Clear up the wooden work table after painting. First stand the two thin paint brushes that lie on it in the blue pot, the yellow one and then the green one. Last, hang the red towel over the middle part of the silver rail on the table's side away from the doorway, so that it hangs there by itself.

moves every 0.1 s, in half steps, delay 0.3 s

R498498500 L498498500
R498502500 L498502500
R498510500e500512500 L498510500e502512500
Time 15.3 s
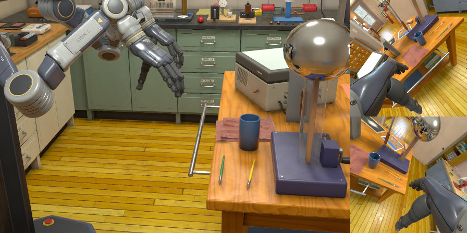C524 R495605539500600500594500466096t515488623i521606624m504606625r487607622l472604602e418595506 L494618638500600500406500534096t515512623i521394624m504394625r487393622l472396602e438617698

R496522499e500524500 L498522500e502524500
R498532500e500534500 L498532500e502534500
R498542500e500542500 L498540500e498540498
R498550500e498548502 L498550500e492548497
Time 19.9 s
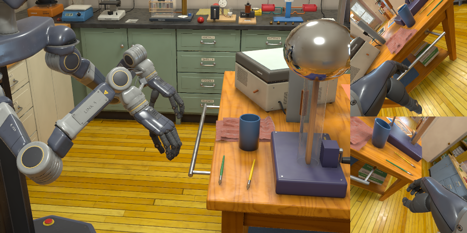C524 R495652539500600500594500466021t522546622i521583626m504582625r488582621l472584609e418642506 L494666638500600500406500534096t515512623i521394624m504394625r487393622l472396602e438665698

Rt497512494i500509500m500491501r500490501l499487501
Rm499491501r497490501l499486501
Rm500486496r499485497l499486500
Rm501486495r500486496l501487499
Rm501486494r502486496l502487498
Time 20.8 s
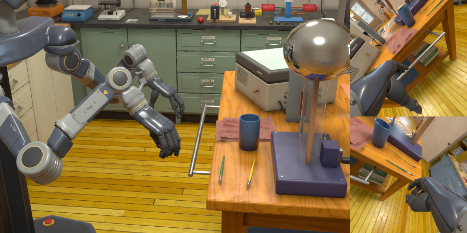C524 R495652538500600500594500466002t519558616i521590625m505559620r487559618l473559608e418642506 L494666638500600500406500534096t515512623i521394624m504394625r487393622l472396602e438665698

Rm501490491r501489492l504490494
Rm500490490r502490491l504491493
Rm500491490r501491491l504491493
R502500500t499500500m500498497r500498498l502498498
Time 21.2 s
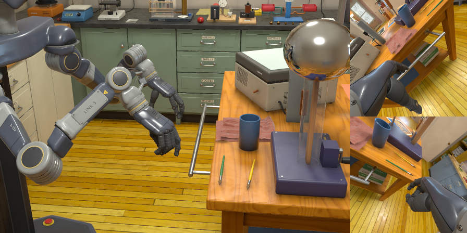C524 R495652538500600500594500466000t519558616i521590625m505544610r489543608l478545602e418642506 L494666638500600500406500534096t515512623i521394624m504394625r487393622l472396602e438665698

R519500495499500496500m500498497r500498497l502498498
R543498489497500491500t499500500m500498497r501498497l503498498
R566500485496500489500m500498497r501498497l503498498
R583500480495502485500m500498497r500498497l503498498
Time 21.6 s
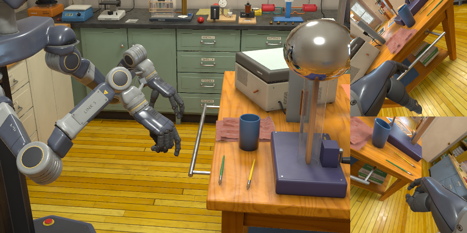C524 R495652539500600500594500466000t520558616i521590625m505537602r490534600l480536596e418642506 L494666638500600500406500534096t515512623i521394624m504394625r487393622l472396602e438665698

R591500480493502482500r500498497l503498498e525484521
R595500479493502482500e528478523
R596500477493502482500r500498497l503498498e529478530
R596500477495500481500m500498497l503498498e532480536
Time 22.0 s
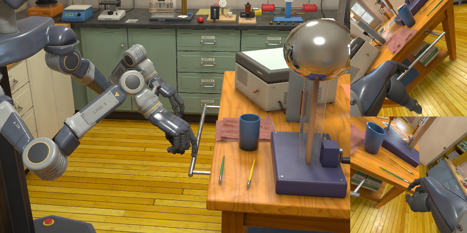C524 R510652535507600497594492466000t520558616i521590625m505537601r491532597l481534594e422641509 L494666638500600500406500534096t515512623i521394624m504394625r487393622l472396602e438665698

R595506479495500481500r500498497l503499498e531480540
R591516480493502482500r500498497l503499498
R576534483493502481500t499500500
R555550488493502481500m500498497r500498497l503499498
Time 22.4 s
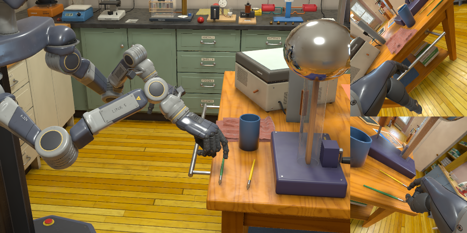C524 R534653530521598492591478466000t520558616i521590625m505536600r491529594l481531592e430634518 L494666638500600500406500534096t515512623i521394624m504394625r487393622l472396602e438665698

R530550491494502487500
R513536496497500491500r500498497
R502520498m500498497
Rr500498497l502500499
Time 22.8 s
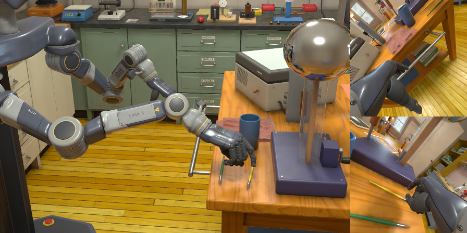C524 R549660527531594488588467466000t520558616i521590625m505536600r491528591l481530590e434634525 L494666638500600500406500534096t515512623i521394624m504394625r487393622l472396602e438665698

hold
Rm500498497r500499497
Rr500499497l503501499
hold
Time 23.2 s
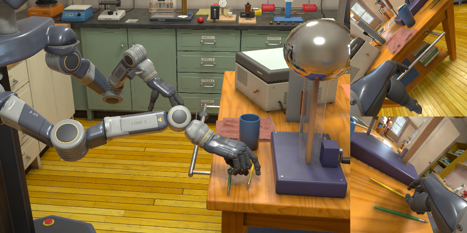C524 R551665526534593486587463466000t520558616i521590625m505535598r491526589l481529589e434636526 L494666638500600500406500534096t515512623i521394624m504394625r487393622l472396602e438665698

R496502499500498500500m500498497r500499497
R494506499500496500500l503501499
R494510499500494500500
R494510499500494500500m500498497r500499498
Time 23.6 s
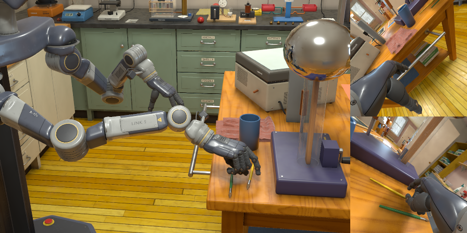C524 R551665526534593486587463467000t520558616i521590625m505535597r491525586l482529587e434636526 L494666638500600500406500534096t515512623i521394624m504394625r487393622l472396602e438665698

R496510499l503500499
R496510499
R496510499r500500498
R496508499m500498497
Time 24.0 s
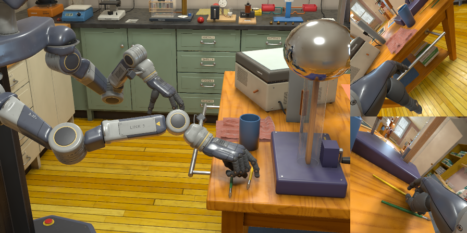C524 R551668526535593488588463470000t520558616i521590625m505534596r492525585l482529586e432638525 L494666638500600500406500534096t515512623i521394624m504394625r487393622l472396602e438665698

R498510500
R498512498t498499500r500500498l502501499
R498498500
Rt497496502m500498497
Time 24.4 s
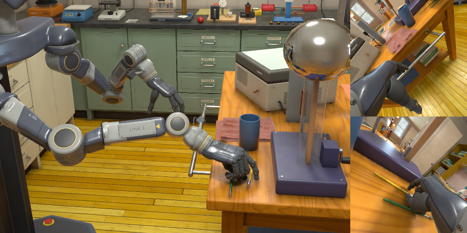C524 R551670526535593488588463470000t520559616i521590625m505534596r492525583l482528585e432639525 L494666638500600500406500534096t515512623i521394624m504394625r487393622l472396602e438665698

Rt496496502r500500498l503500499
Rt497498501
Rt498499501m500498497
Rt498501500l502501499
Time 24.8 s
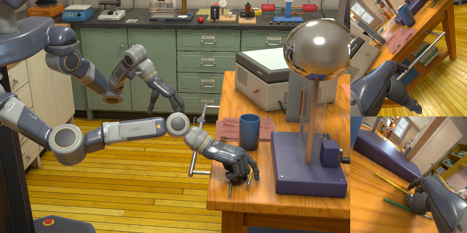C524 R551670526535593488588463470000t519558615i521590625m505533594r492525582l482528584e432639525 L494666638500600500406500534096t515512623i521394624m504394625r487393622l472396602e438665698

Rt499502500i500496500r500500499
Ri501496500
Ri501496500r499500499l502500499
Rt499500501i500496500
Rt499499501r500500499l502500499
Rt499497501i500497500r500500499
R498500498t499496501i500497500r500500499
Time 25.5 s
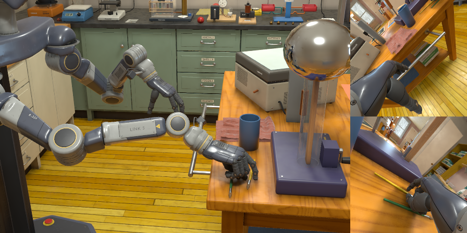C524 R551670526535593488588463470000t519559616i522586625m505533594r492526580l482528582e432639525 L494666638500600500406500534096t515512623i521394624m504394625r487393622l472396602e438665698

Rl503501499
Rt499495502i500498500r500500499
R496500499t499497501i500498500m500498497
Rt499499501i500498500l502500499
Rt499502499i500498500r499500499
Rt499503499i500498500l502500499
Rt498503499
Rt498503499i500498500r500500499
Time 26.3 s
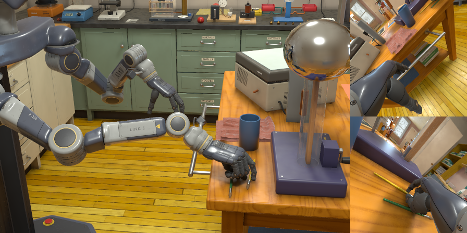C524 R551670526535593488588463470000t520558615i521580625m505532593r492526579l482528581e432639525 L494666638500600500406500534096t515512623i521394624m504394625r487393622l472396602e438665698

Rl503501499
Rt499501500m500498497
Rt499499501l502500499
Rt500498501l502500499
Rt499497501
Rr500501499
Rt499498501
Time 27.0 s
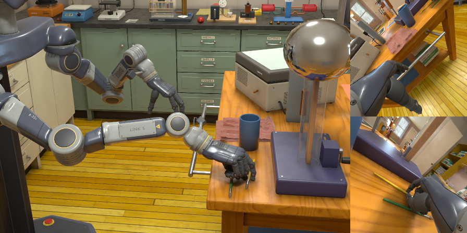C524 R551670526535593488588463470000t519559616i521578625m505532593r492526577l482528580e432639525 L494666638500600500406500534096t515512623i521394624m504394625r487393622l472396602e438665698

Rt499500500l502501499
Rt499502499i500498500r499500499
Rt499503499l502500499
Rt498503499l502500498
Rt499501500
Rt499499501r500501499
hold
Rt499498501l502500499
Rr500501499
Rl502500499
hold
Rr499500499
Rl502501499
hold
Rt499499501m500497495r500501498l502501498
Rt499498502l502500498
Rm500497495l502500497
R498498500t498498502m500497495r499501498
Rt497496502m500498495
Rt497495502r499501499l502501498
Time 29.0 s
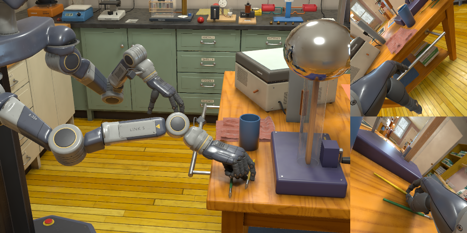C524 R551669526535593488588463470000t519559616i521576625m505531590r492529571l482528574e432639525 L494666638500600500406500534096t515512623i521394624m504394625r487393622l472396602e438665698

Rt496494503m500498495r500501499
Rt496494503r500501499l501501498
Rr500501499l501501498
R498498500m501499496r499501499l501501498
Rr499501499l502501498
Rr499501499l502500497
R496500499m500499495r500502499l501500497
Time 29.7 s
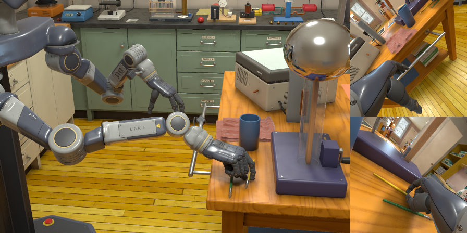C524 R551669526535593488588463470000t519557617i521576625m505530588r492531568l482530571e432639525 L494666638500600500406500534096t515512623i521394624m504394625r487393622l472396602e438665698

Rt496496502r500502499
Rt497499500i500496500m500502500r500502499l501501498
Rr499501498l501501498
Ri500496501r499501498
Rt497498501l501501498
hold
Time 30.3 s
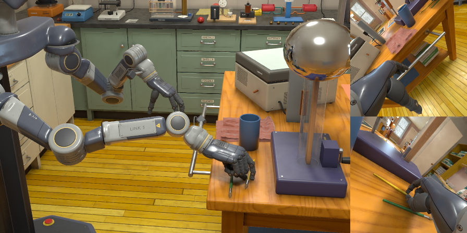C524 R551669526535593488588463470000t519557617i521575625m505531587r491533565l481530567e432639525 L494666638500600500406500534096t515512623i521394624m504394625r487393622l472396602e438665698

Ri500494499l501501498
Rl501501498
Rt497499501
Rl501501498
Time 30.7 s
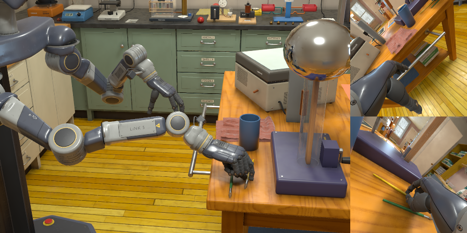C524 R551669526535593488588463470000t519557617i521573626m505532588r491534563l481531565e432639525 L494666638500600500406500534096t515512623i521394624m504394625r487393622l472396602e438665698

hold
Rt496498501l501501498
Rt496497502
Rt496496502l501501499
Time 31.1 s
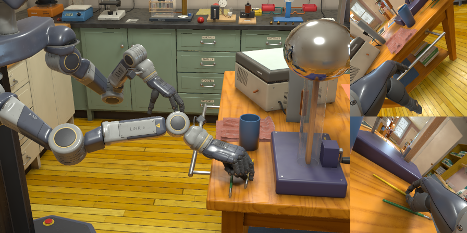C524 R551669526535593488588463470000t519557617i522572626m505533588r491534563l481532563e432639525 L494666638500600500406500534096t515512623i521394624m504394625r487393622l472396602e438665698

Rt496495502l501501499
R498498500
R498494500
R498490500
